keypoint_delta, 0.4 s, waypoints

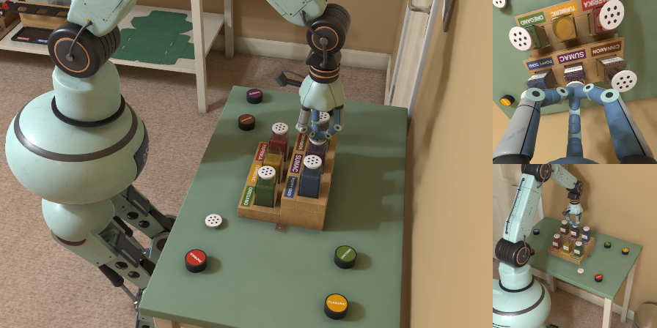R 153 779 958, 0 100 0, 82 0 57, 0, tips 0 -8 141, 5 3 141, -6 3 141. Base. Camera 954, 0 67 74, 100 0 0

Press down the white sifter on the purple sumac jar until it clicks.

R502498500499500501499500501t500499500i496499497m503499497 B500500500
